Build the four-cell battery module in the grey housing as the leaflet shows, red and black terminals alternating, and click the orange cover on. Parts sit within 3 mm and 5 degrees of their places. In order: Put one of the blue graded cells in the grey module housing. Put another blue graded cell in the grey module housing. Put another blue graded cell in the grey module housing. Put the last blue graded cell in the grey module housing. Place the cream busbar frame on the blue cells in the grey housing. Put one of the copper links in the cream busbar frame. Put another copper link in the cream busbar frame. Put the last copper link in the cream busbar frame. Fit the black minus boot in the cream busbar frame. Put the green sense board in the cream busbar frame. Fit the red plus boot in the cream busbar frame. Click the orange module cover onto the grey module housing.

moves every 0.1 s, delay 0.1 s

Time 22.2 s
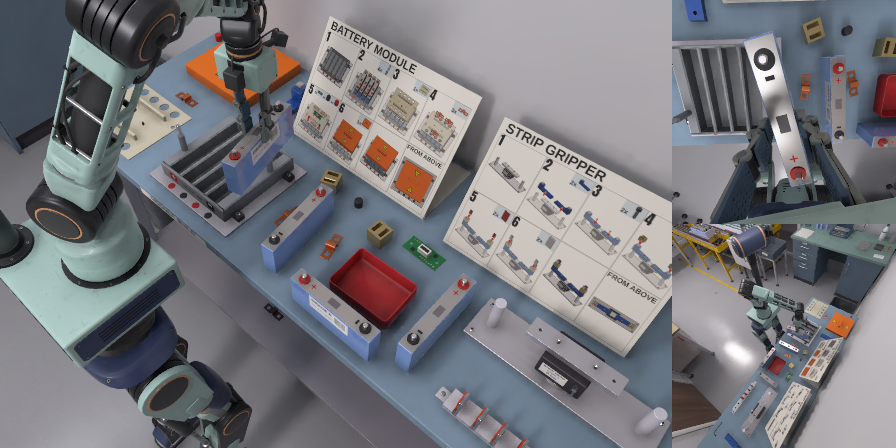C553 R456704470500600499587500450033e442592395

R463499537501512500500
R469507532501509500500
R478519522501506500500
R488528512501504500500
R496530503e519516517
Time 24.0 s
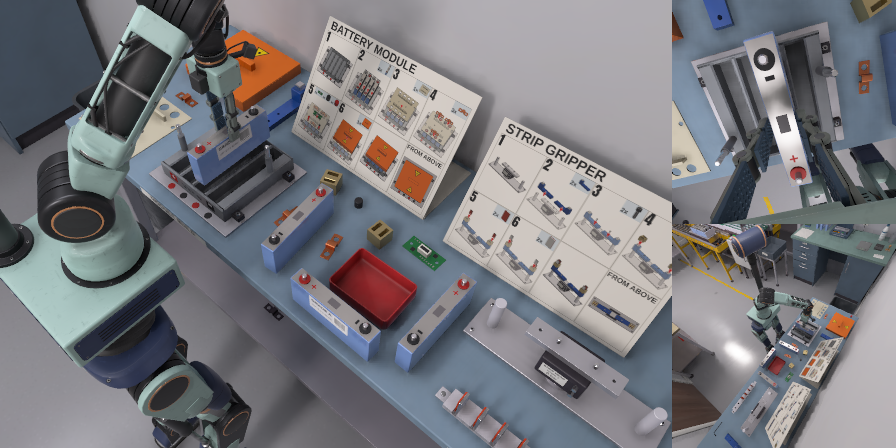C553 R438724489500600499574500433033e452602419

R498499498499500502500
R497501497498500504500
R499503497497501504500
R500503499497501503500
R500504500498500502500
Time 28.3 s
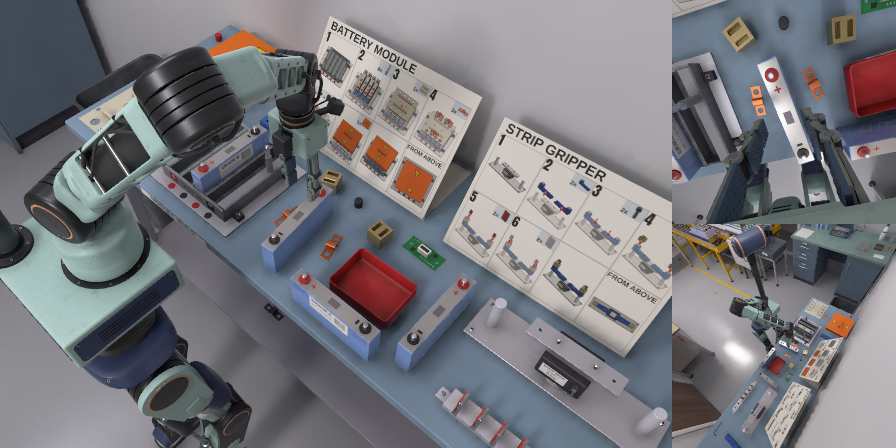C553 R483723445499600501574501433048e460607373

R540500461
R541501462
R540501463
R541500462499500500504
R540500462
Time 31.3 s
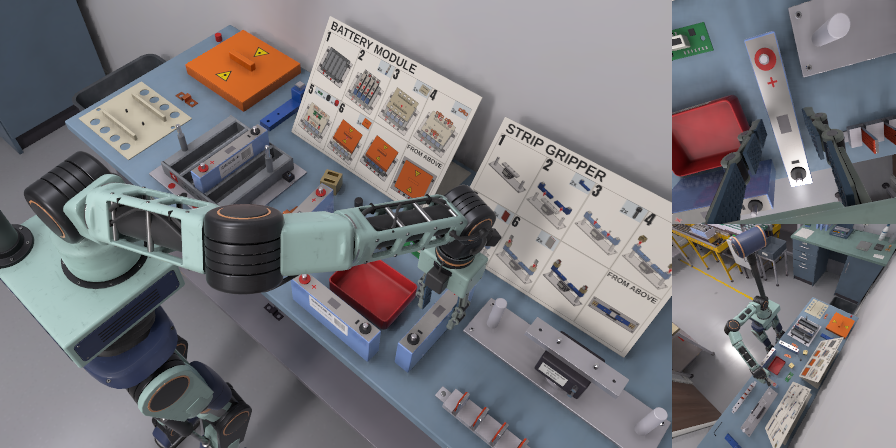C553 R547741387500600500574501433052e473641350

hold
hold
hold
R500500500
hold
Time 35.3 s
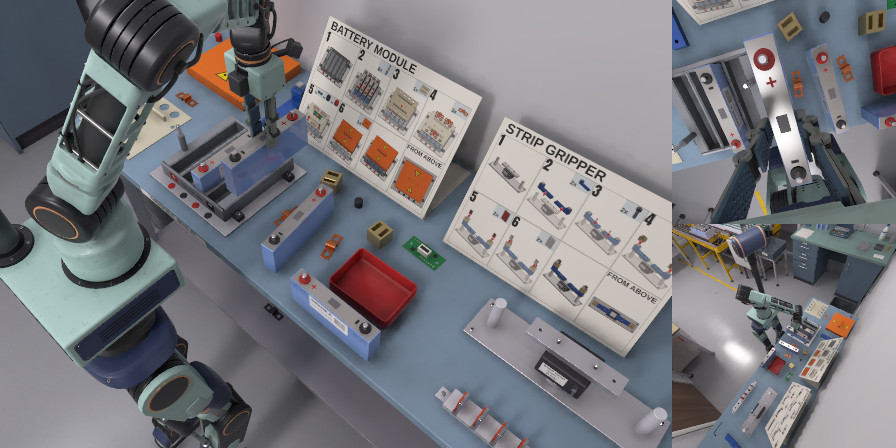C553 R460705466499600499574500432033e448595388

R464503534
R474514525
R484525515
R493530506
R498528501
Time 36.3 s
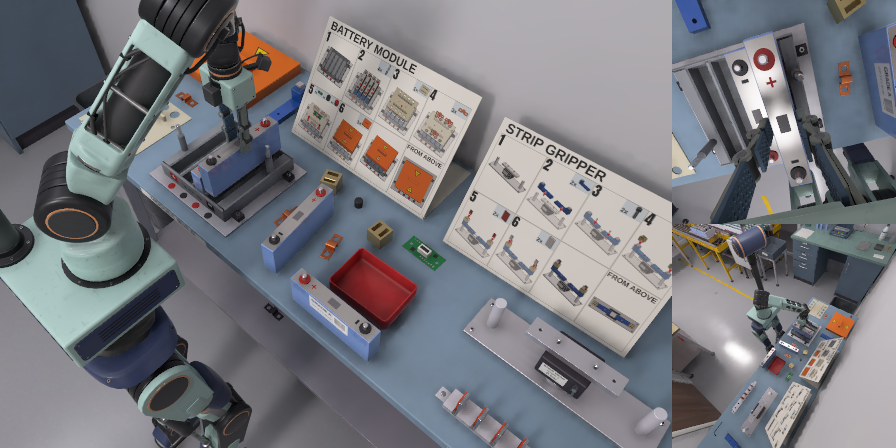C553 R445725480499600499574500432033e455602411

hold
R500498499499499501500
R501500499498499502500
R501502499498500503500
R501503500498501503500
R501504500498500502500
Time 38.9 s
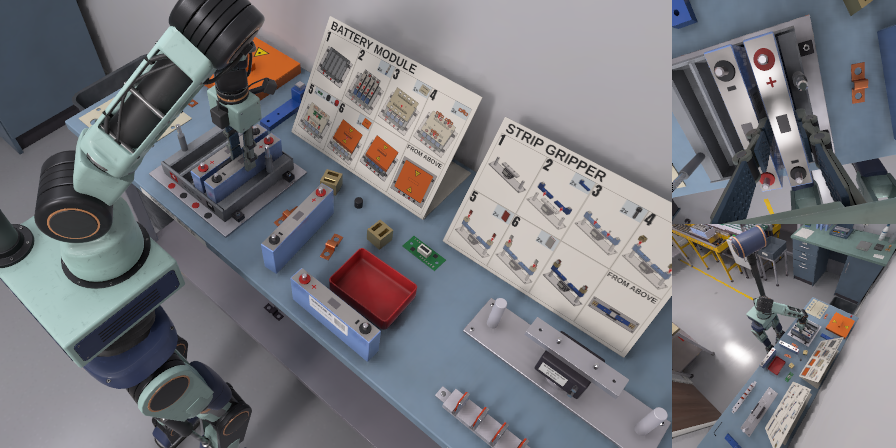C553 R446738480496600502574504433033e462609415

hold
R500502499500500499514
R500502499500500499504
hold
hold
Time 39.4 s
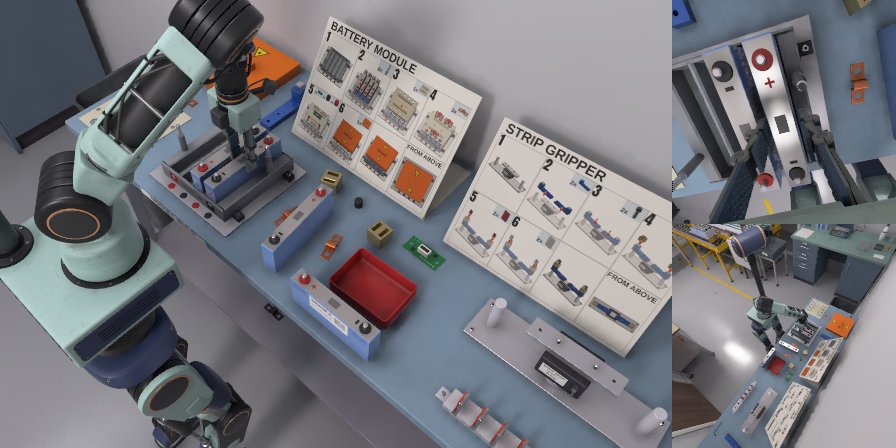C553 R446738480497600502574504433037e462609415

hold
hold
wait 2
R500493499
R501484498500500500505
R504474494500499500500
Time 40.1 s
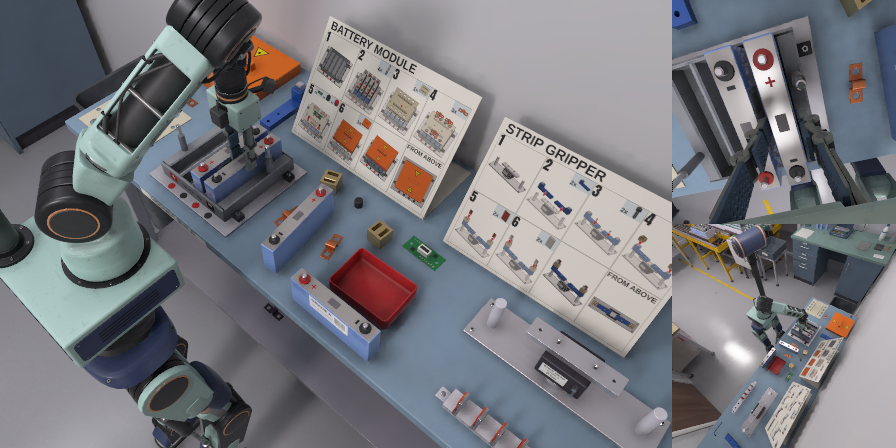C553 R446736480497600502574503433037e461608414

R510470488
R521474477499498500500
R530482466499497500503
R535491460499497499500
R536497459499497499504
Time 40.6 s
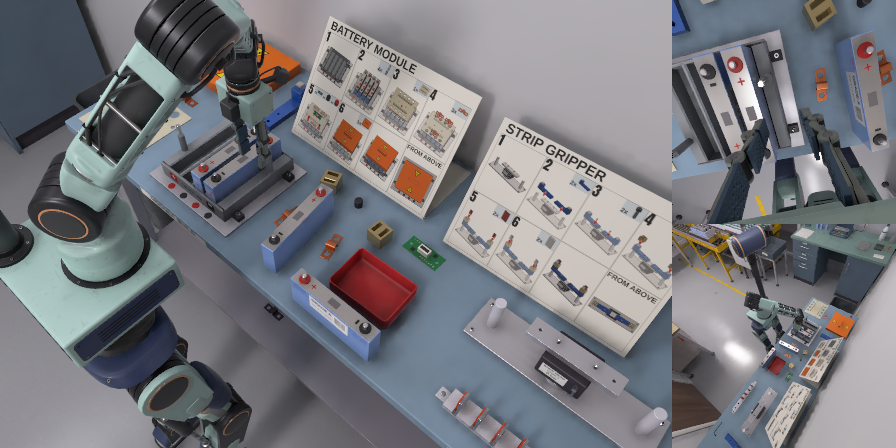C553 R457723468498600502576503435045e457601398

R535500460499496499500
R535501460498496499500
R531504464
R526507471499498499500
R517509481
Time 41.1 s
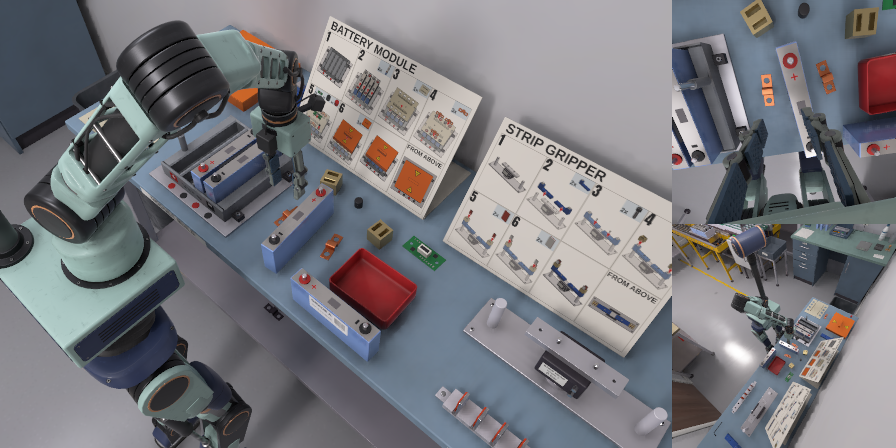C553 R475724447499600501580501440049e456602379

R509510490499499499505
R504507496
R501502499
R500500500500500500497
hold
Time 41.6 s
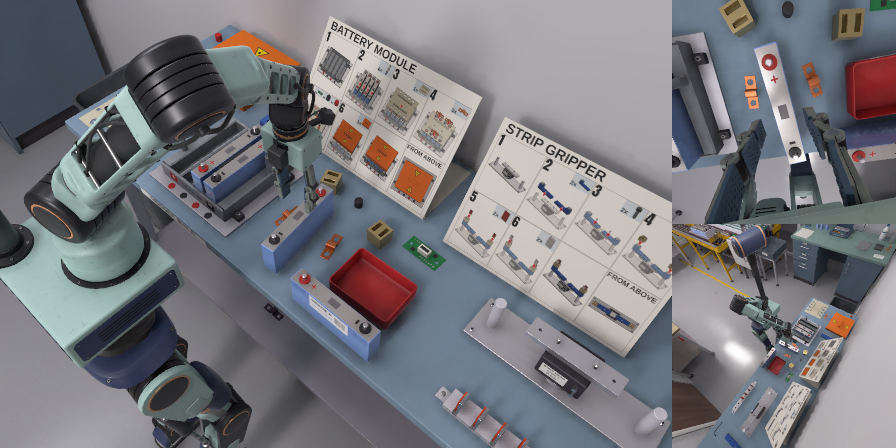C553 R479727443500600500581500441054e457604376

hold
hold
hold
R499508500
R499518499
R499524499
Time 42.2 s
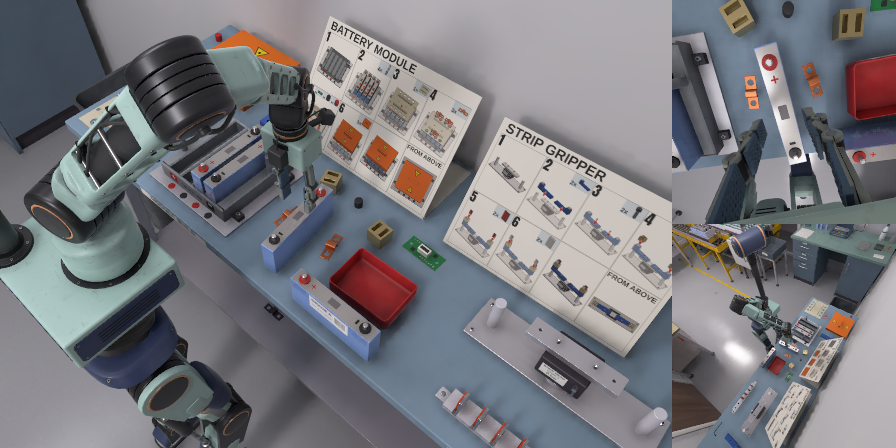C553 R478729443500600500581500441052e458605377

R499525499
R499521499
R500515500
R500508500
hold
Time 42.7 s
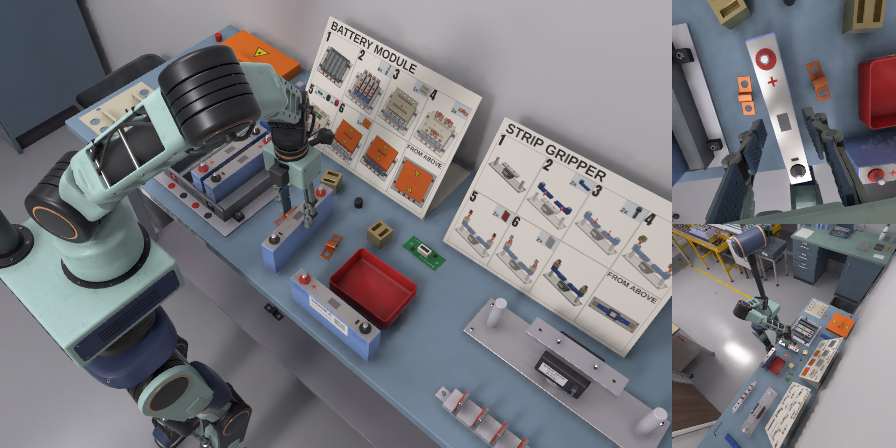C553 R478740443500600500581500441052e465610380

R500500500
R500500500500500500470
hold
hold
hold
hold
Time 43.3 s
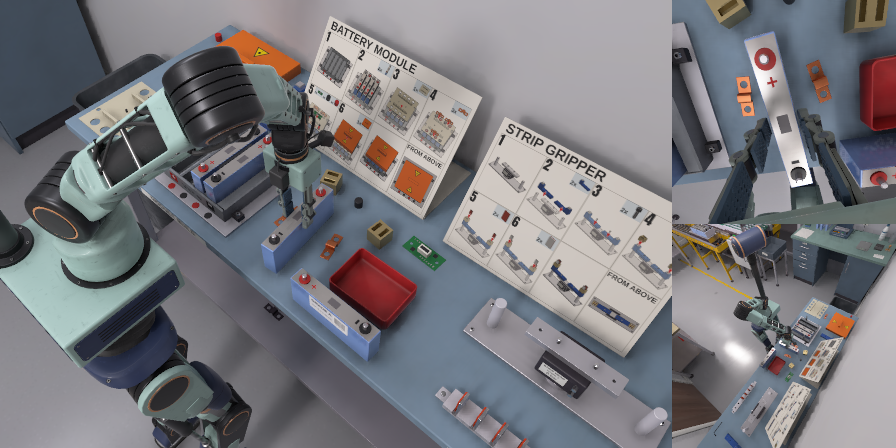C553 R478741443500600500581500441033e465610380

hold
R500498500
R500490500
R500479500
R500468501
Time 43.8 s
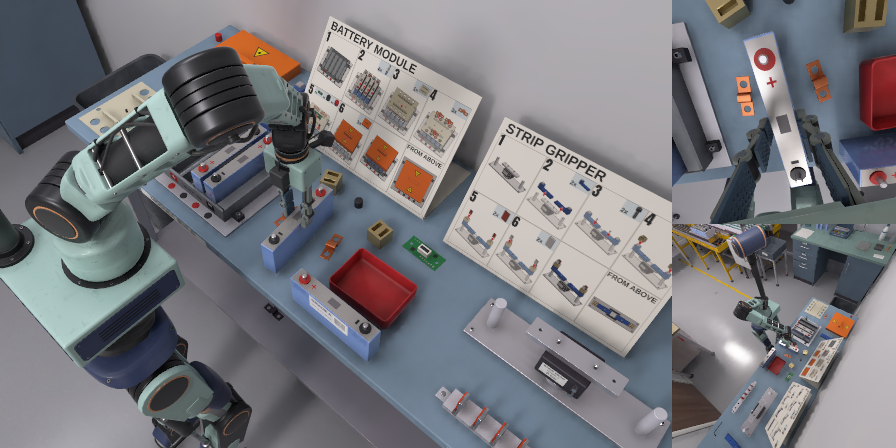C553 R478740443499600500581500441033e464610380

R500461500
R501466500
R500478500
R500489500
hold
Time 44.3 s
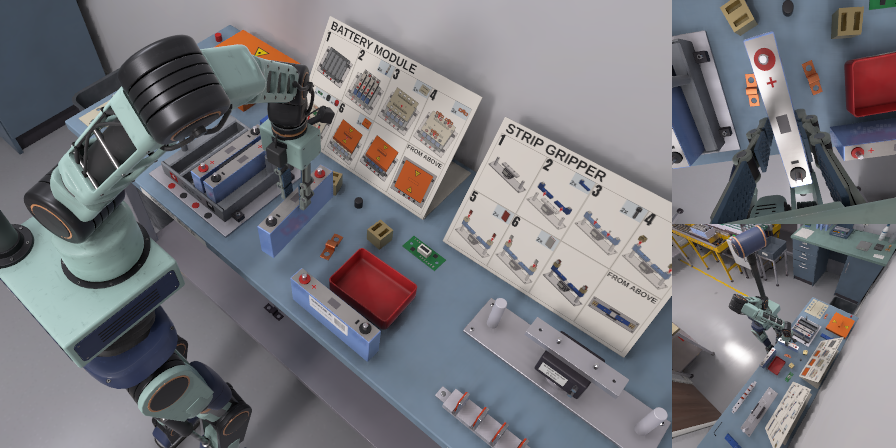C553 R478725443500600500581500441033e456603375

hold
hold
hold
R499487500
R498476502
R494465507500501499500
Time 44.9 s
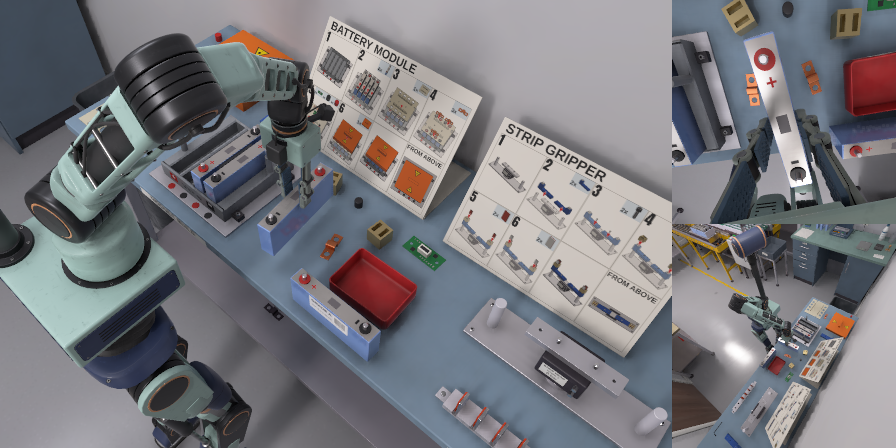C553 R478723443499600500581500441033e455603375

R488460512
R481463521500501500500
R473472529500501500500
R468483536500502500500
R466491538501502499500
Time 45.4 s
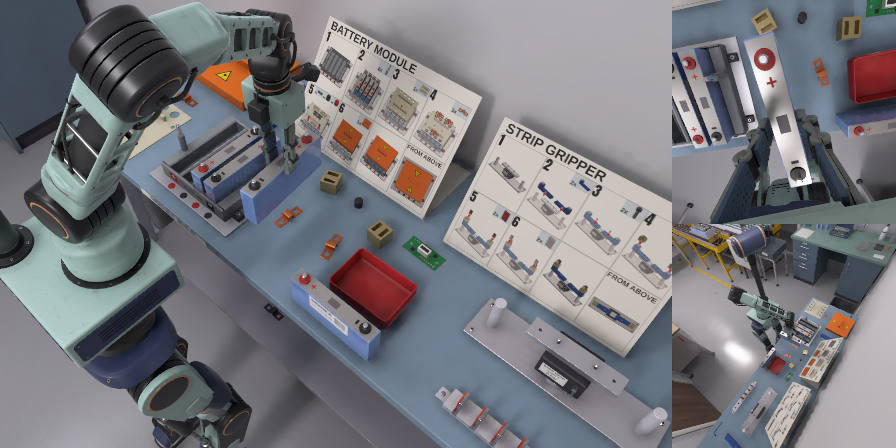C553 R470706451500600499580500440033e445595378

R465495538501502500500
R465496537501502500500
R466496537501502500500
R465496538
R465496538501501500500
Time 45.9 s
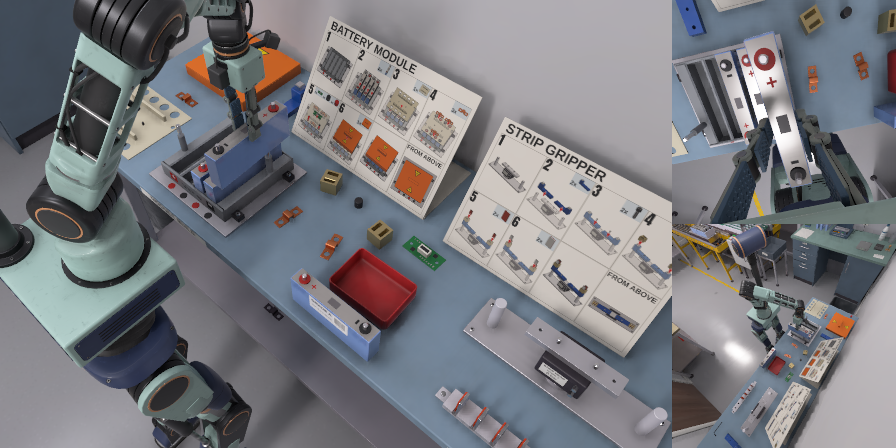C553 R451705472500600499577499436033e444592395

R466497538501502500500
R467501536501502500500
R470506532
R479516522501501501500
R488525513
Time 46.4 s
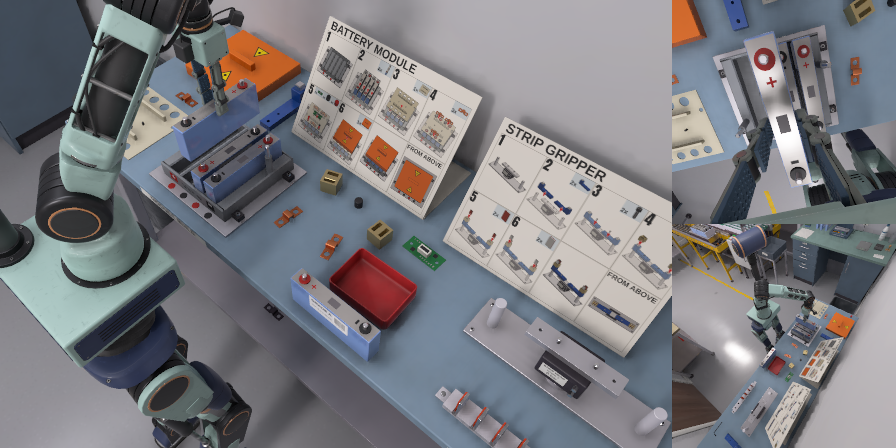C553 R432707492500600499575499434033e445596415

R496528504
R499526500e515516514
R500520499500500500500e518517510
R500513499e512513507
R500504499e504505502
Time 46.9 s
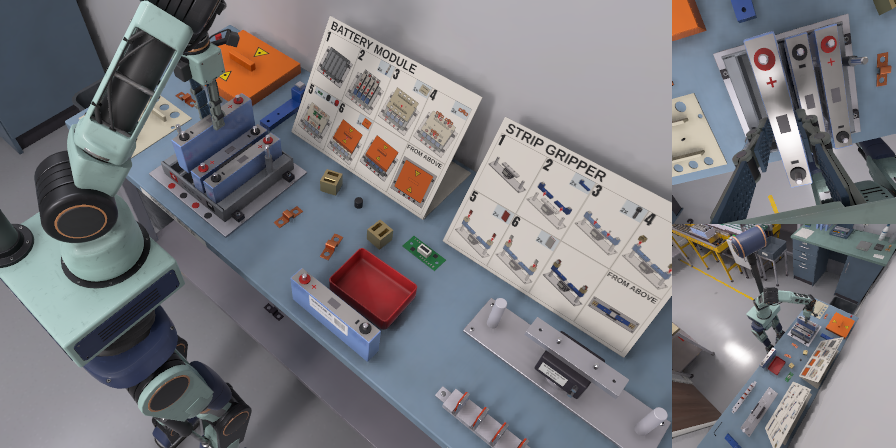C553 R429723495500600499574500433033e452604426

Re500501500
hold
hold
R500498499499500501500
R500499499498500503500
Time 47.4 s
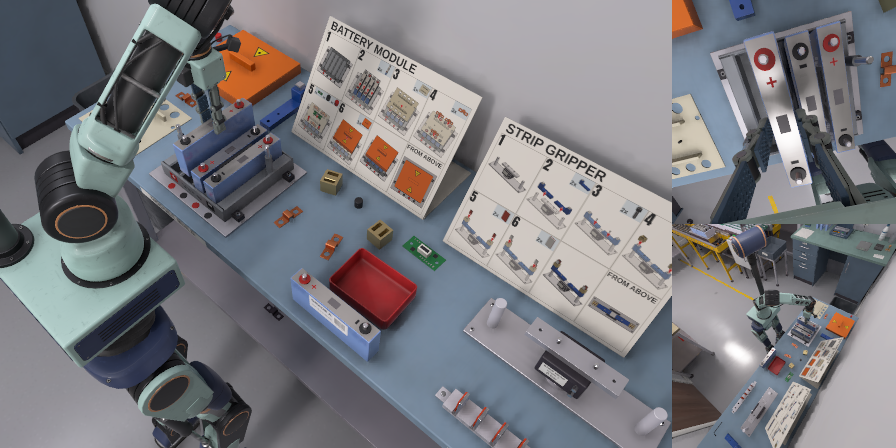C553 R429725495500600499574500433033e453606426

R501501499498500504500
R501503499498500503500
R501504500498500501500
R501504501499500501500
R502503502
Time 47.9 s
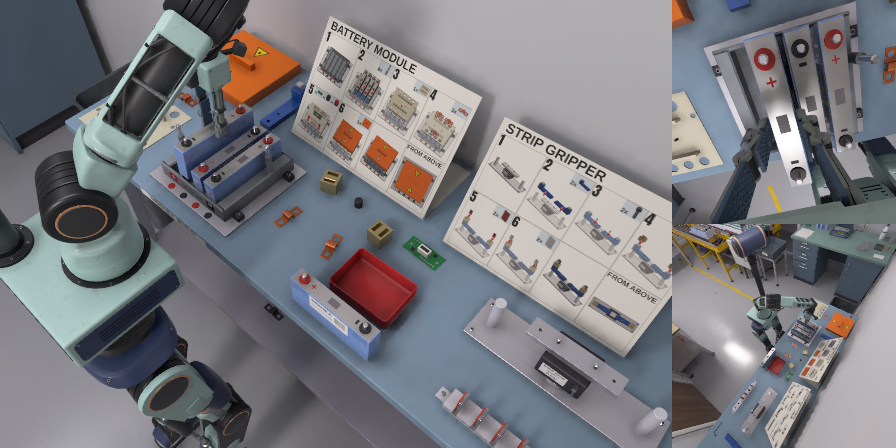C553 R429727495495600495574501433033e457610428

R502501502e507509502
R502499503e509510501
R502498502e507507500
R501499500501500499500
R500501500502500498500
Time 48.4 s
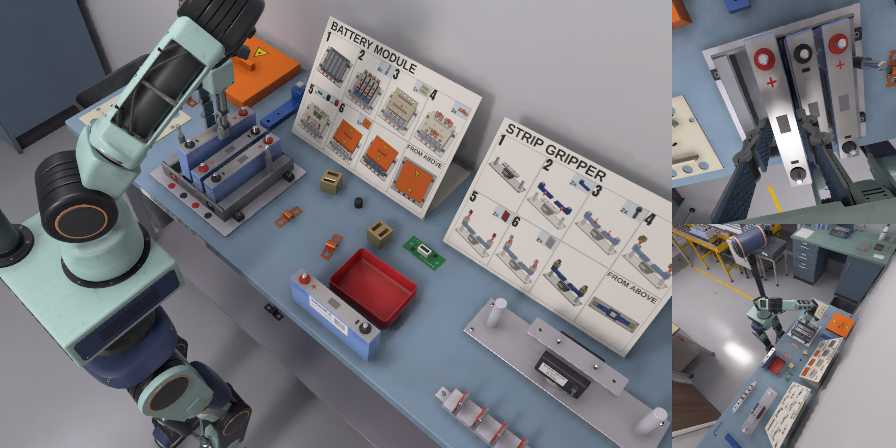C553 R430730496494600495574501433033e461614429

R499502500502500497500
R498503500502500496500e497501504
R497503499502500496500
R498503499501499497500e500503504
R498503499501500498500e501504504
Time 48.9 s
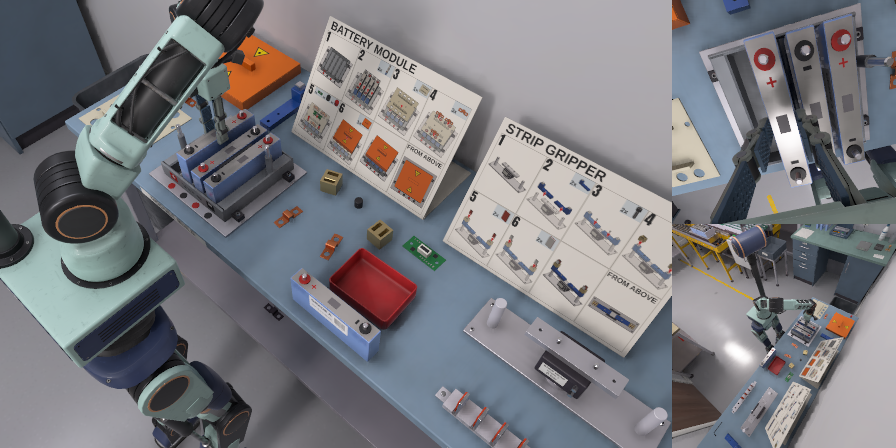C553 R429733496499600497574499433033e460614431

R499503499501500499500
R499503499
R500503499e506508501
R500503499e509511500
R500502499501500501500e507509499
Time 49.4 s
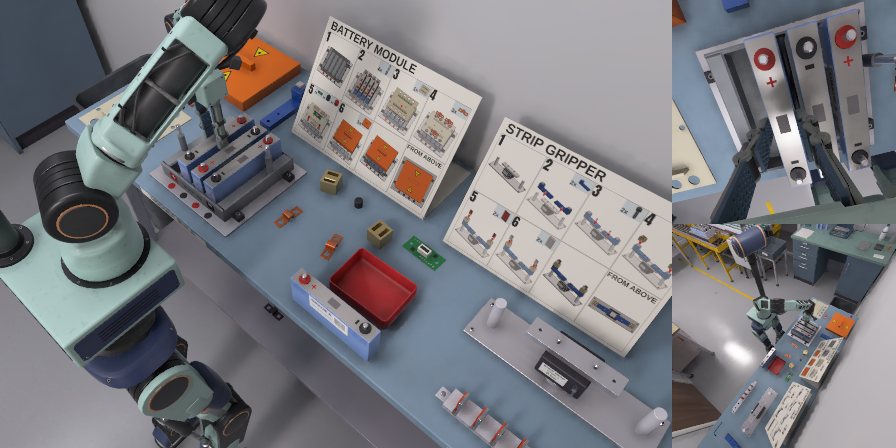C553 R429737495502600498574498433033e462617432

Re504505499
hold
hold
R499502499500500500514
R499502499500500500505
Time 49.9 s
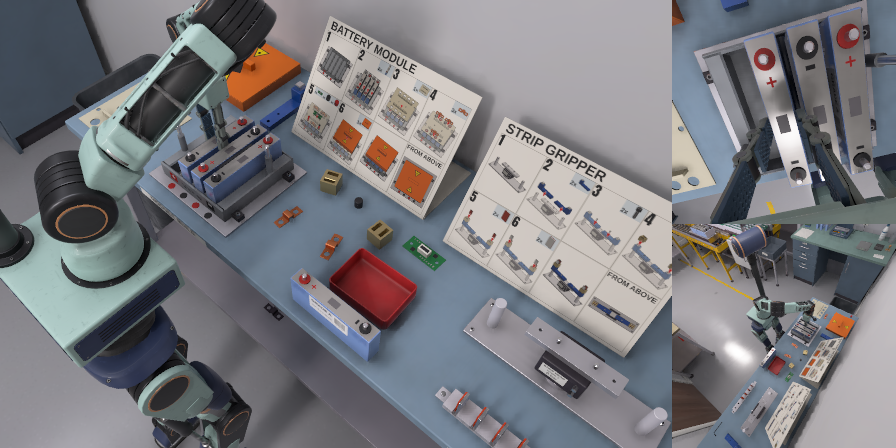C553 R429738495501600499574499433033e464619432

hold
hold
hold
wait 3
R500494499
R501484498
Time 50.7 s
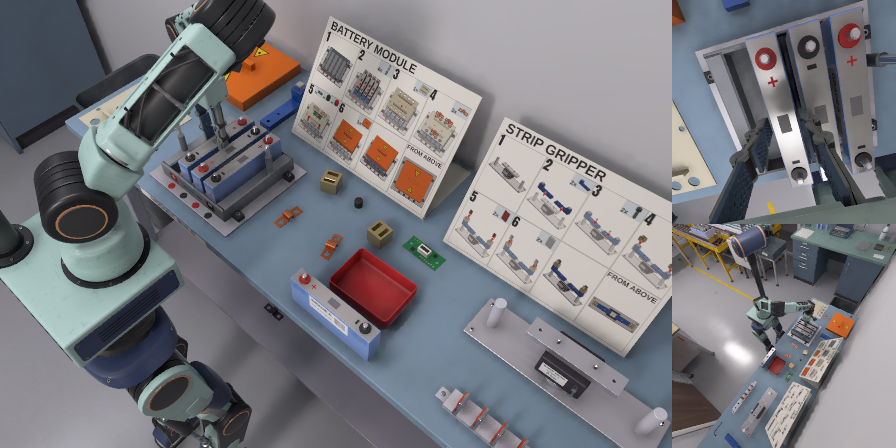C553 R429738496501600499574498433038e464619432

R505473492500502500500
R509469485500506500504
R517474474500511500500
R524482464500516500500
R527491458500518500500
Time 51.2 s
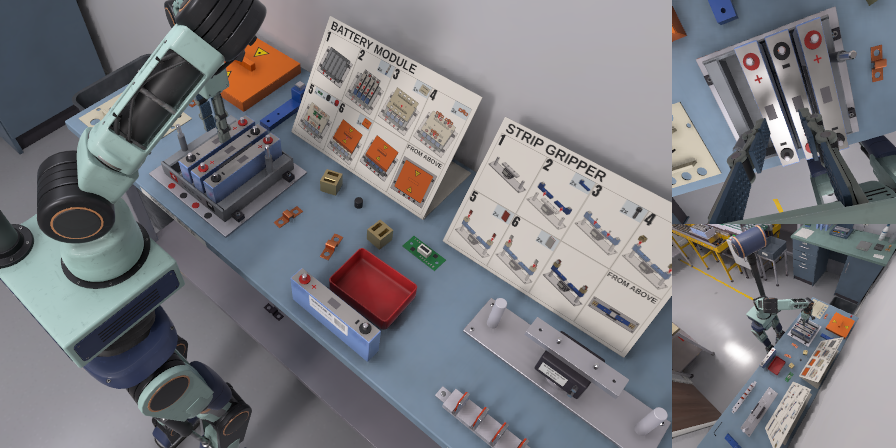C553 R433725489501600499568499426042e462610420

R528497457500519501500
R528500457499519501500e494489457
R528500457499518500500e492491460
R528500456499518500504
R527500458500518500500
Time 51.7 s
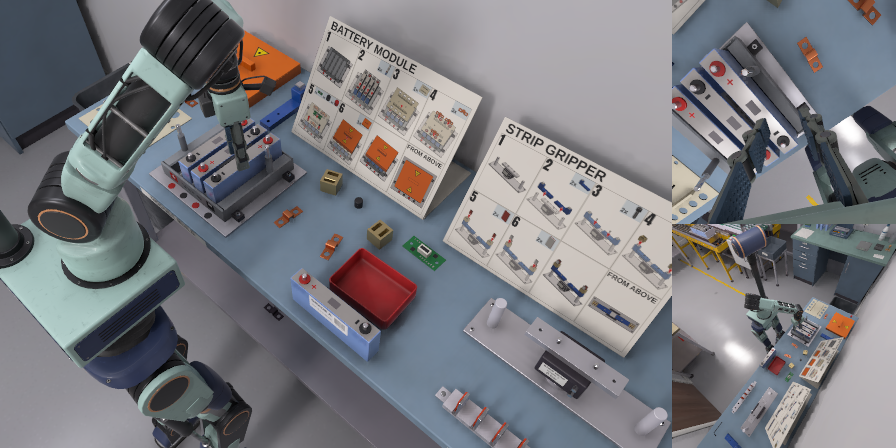C553 R448723466500600500538499408042e457602395

R528500457499519500500
R528500457499519500500
R527500457499518500500
R528500457500518499500e484497471
R528500458500518499500e485498474
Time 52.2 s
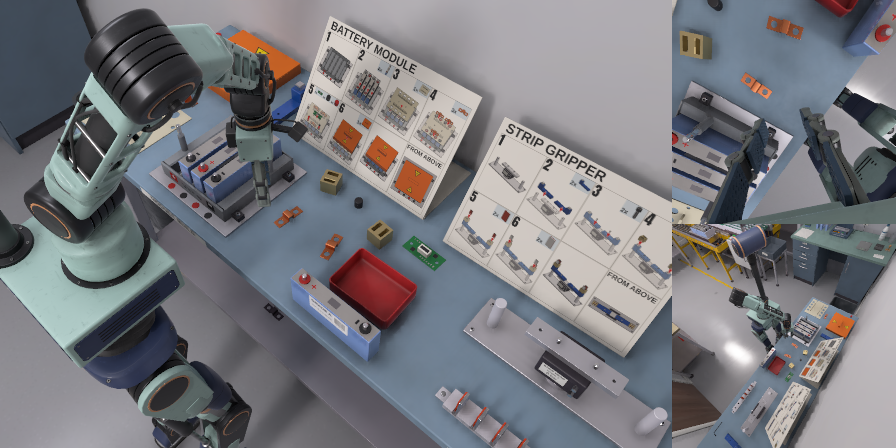C553 R463723442499600500504500400046e448598376

R528500457499519500505e485499477
R528500457499519500500
R528500457499518499503
R528500456499518499500
R528499458499518500500
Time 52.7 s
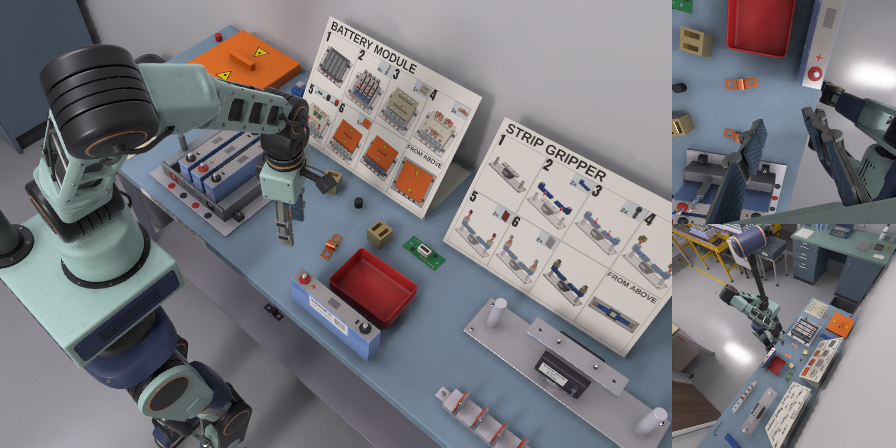C553 R479723419500600500469500405050e441598363

R527500458499519500500
R527501459499518499500
R524504463500516499500
R520508469500514499505
R513511480499509499500
